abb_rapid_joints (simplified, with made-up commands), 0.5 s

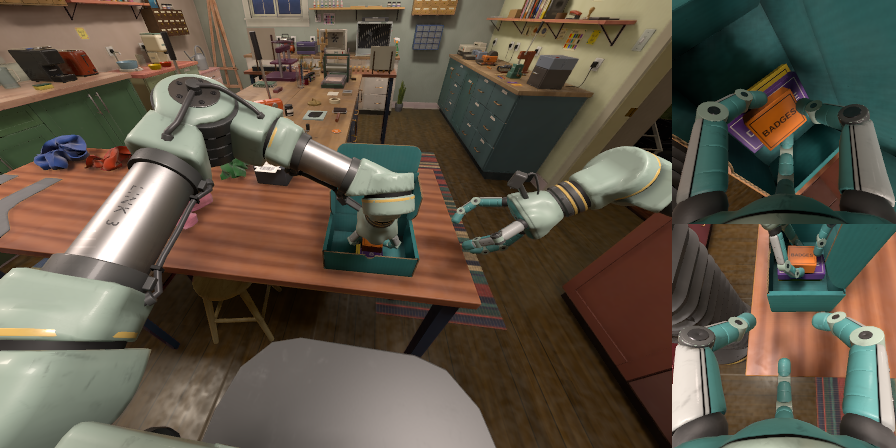R joints 102 63 -102 98 -63 77 -149, 476 -221 122, -2 74 -67, 87 -31 -38, 71, tips 0 -43 146, 38 22 146, -38 22 147. L joints 109 7 -110 108 -131 87 80, 516 -24 57, 47 2 -88, 88 2 47, 44, tips 0 24 144, 29 -13 146, -31 -13 146. Torso joints 289. Base. Camera 108 10 469, 72 11 -68, 14 -99 0
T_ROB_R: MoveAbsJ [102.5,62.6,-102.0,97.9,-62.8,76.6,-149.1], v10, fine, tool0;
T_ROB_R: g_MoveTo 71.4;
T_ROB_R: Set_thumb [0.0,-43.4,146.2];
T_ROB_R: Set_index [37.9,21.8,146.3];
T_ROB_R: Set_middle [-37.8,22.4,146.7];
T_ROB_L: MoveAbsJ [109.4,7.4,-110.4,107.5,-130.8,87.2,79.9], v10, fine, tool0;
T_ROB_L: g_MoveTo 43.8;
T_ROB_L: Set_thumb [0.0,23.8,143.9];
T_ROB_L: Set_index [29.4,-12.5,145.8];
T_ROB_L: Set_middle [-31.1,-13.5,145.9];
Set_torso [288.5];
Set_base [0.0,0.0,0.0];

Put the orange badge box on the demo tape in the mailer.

T_ROB_R: g_MoveTo 73.6;
T_ROB_R: Set_thumb [0.0,-46.0,146.2];
T_ROB_R: Set_index [40.0,22.9,146.4];
T_ROB_R: Set_middle [-39.7,23.4,146.7];
T_ROB_L: MoveAbsJ [109.4,7.7,-110.4,107.8,-130.9,87.1,79.9], v10, fine, tool0;
T_ROB_L: g_MoveTo 29.3;
T_ROB_L: Set_thumb [0.0,22.8,143.2];
T_ROB_L: Set_index [17.1,-9.5,141.7];
T_ROB_L: Set_middle [-18.7,-10.4,142.5];
